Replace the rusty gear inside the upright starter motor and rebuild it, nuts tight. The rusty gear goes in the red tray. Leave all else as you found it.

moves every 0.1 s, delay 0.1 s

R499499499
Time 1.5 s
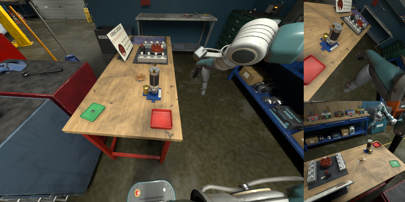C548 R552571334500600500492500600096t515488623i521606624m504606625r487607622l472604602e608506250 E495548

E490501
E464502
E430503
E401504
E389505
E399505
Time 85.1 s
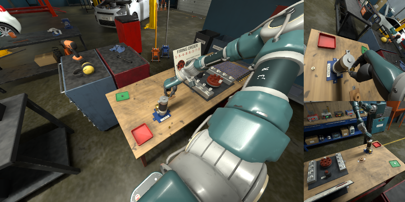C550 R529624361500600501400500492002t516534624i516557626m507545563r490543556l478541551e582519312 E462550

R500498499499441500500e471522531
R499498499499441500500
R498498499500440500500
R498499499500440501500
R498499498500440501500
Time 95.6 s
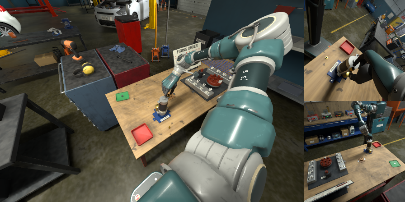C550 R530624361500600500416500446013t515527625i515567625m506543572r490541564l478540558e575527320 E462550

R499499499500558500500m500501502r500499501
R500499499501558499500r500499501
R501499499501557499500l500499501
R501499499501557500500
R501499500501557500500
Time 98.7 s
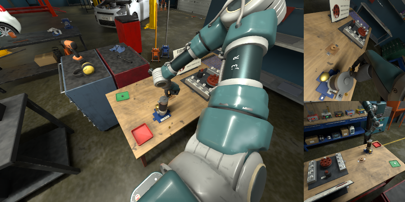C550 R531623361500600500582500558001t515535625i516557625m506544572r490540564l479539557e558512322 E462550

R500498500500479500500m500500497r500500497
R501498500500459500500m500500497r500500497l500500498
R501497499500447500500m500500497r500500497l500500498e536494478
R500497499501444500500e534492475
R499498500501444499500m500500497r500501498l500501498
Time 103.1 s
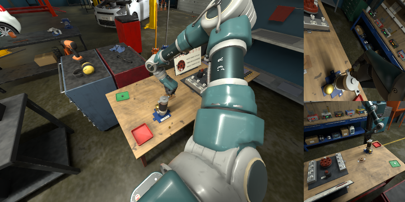C550 R531619361500600499593500464001t514535625i516558626m507545563r490543556l478542551e549516327 E462550

hold
hold
R501493497500508500500
R502488494500518500500
R507490489501531500500
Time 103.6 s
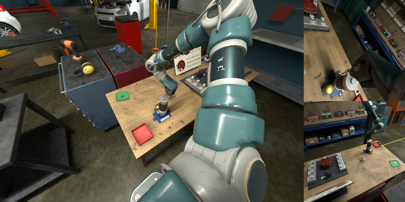C550 R531618361500600499592500461001t514535625i516558626m507545563r490543556l478542551e550516327 E462550

R512498483501541500500
R515506480500548500500
R515512480500550500500
R515517481500550500500
R515520481500550499500
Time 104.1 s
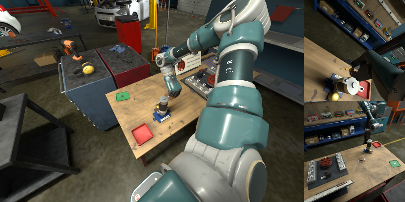C550 R537618354500600500545500411001t514535625i516558626m507545563r490543556l478542551e560519325 E462550

R515525482501550500500
R515529482501550500500
R515534483501550500500
R515539484500550500500e534521483
R513547485500548500500
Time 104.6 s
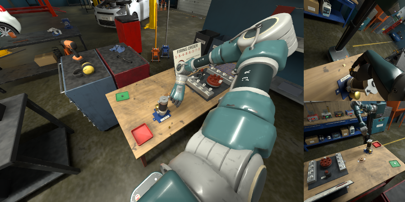C550 R543632345500600500461500408001t514535625i516558626m507545563r490543556l478542551e579528318 E462550

R512553487501544500500
R509557489501536500500
R507557492501527500500
R505551495500517500500
R503542497501509500500
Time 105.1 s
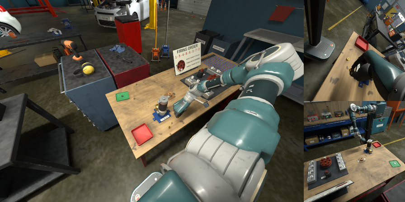C550 R548659339500600499411499454001t514535625i516558626m507545563r490543556l478542551e591544313 E462550

R502529498
R501519498501501499500
R500512499
R500509499
hold
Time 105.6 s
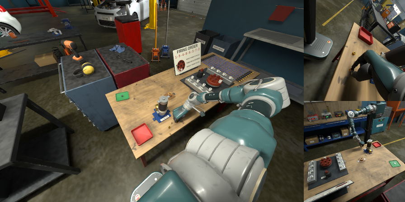C550 R548674339500600500408500462001t514535625i516557625m507545563r490543556l478542551e598565305 E462550

hold
hold
Rt503512496i502490496
Rt501504499i501497499
Rt500499500i500501500
Rt500498500
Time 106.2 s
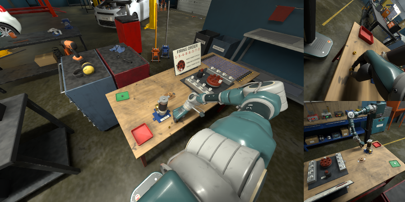C550 R548674339500600500408500462002t515534625i516558625m507545563r490543556l478542551e598566305 E462550

Rt500498500i500501500
Rt500498500i500502500
Rt500495500i499506500m500500502r500499501l500499501
Rt500493500i499508500r500499502
Rm500499507r500499505l500498505
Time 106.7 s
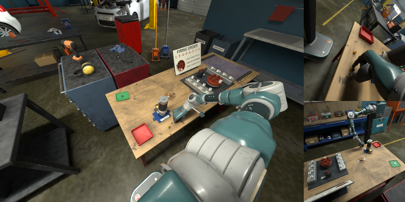C550 R548675339500600500408500462009t515530625i516562625m507545564r490542556l478541551e598566304 E462550

Rt500497500m500499504r500499504
Rm500499507r500499507
Rm499500505l501499503
R500498499m499500505r500499505l501499503
R500490499r500500502
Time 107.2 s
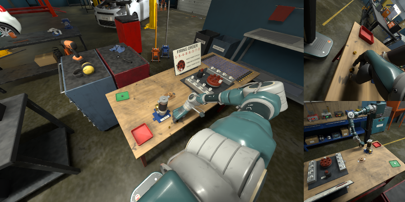C550 R548675339500600500408500462015t515525625i515568625m506544572r490540564l479539557e598566305 E462550

R498480499500501501500
R496473499500506501500m500500501l500501501
R496471499500511500500e480445521
R497465500501517500500e482445513
R497454501501525500500e487441500
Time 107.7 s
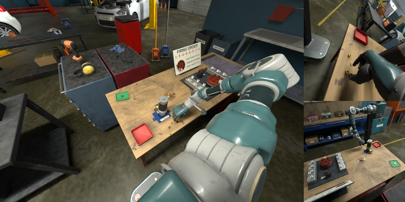C550 R548664339500600500404500471015t515525625i515568626m506543574r490540566l479539559e592548312 E462550

R497444502501530500500
R494441503500533500500
R490441504500533501500
R486443507500533501500
R482445510500532501500
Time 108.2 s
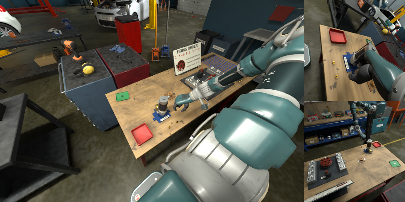C550 R545637341500600500403500522015t515525625i515568626m506543574r490540566l479539559e588519306 E462550

R476449513500532500500
R469454518500531500500
R462462523500531501500
R460475524500530501500
R465493521500526500500e505518515
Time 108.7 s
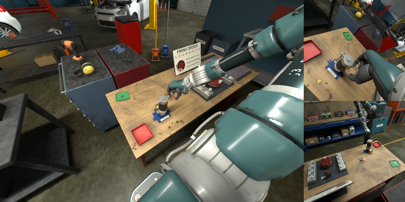C550 R531614351500600500429500570015t515525625i515568626m506543574r490540566l479539559e583501296 E462550

R475504515500519500500
R488505507
R496501501501503500500
hold
hold
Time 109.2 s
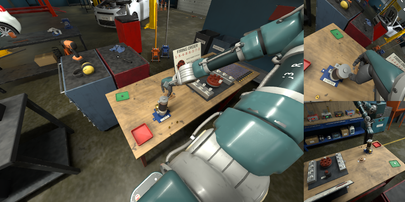C550 R522614356500600499446501584015t515525625i515568626m506543574r490540566l479539559e585508301 E462550

hold
Rt500498500i500504501m500500503r500500501
Rt500488501i500515502m500501516r500498509l500500502
Rt500474501i503528501m498519539r498507536l502497519
Rt500468498i503529498m497552546r497539553l498517544
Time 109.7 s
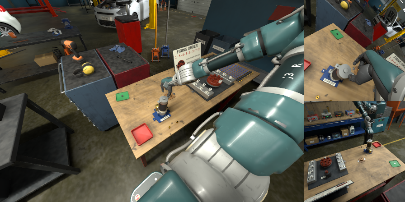C550 R522614356500600500446500584026t515519626i515578627m506543584r490539571l479539561e585509301 E462550

Rt501474497i505523497m498556534r496558545l493552544
Ri504512497m500539513r497558520l490562525
Rm501521501r501528503l494545502
Rr501515498l499521493
R500500499t500501500i500498501m500500499r501502499l501501500
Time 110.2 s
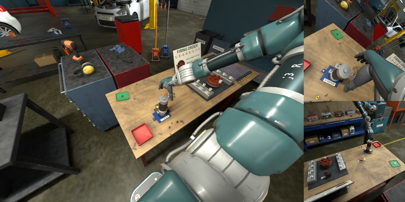C550 R522614356500600500446500584096t515488623i521605625m504603626r487600623l471598606e585509301 E462550

R497510497t500506501i500493501m500490499r500495499l501496502
R493523495500499500500t500509501i500488500r500490499l501496502
R494535495t500508501i500490500m500495500r500491500l501497501
R498539498t499506500i500497499m500496500l501498501
R500538498t499505500i500499500r500498500
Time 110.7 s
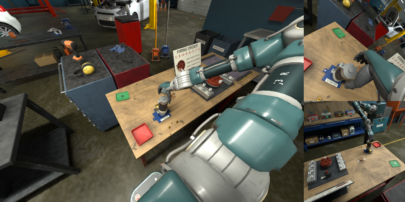C550 R520624355500600500445500584082t516497624i521592625m504595625r487594622l473595607e589519305 E462550

R500533498t500504500i500497500m500498500
R500525498t500501500i500499500m500499500
R501518499t500501500m500499500
R500510498
R500504498
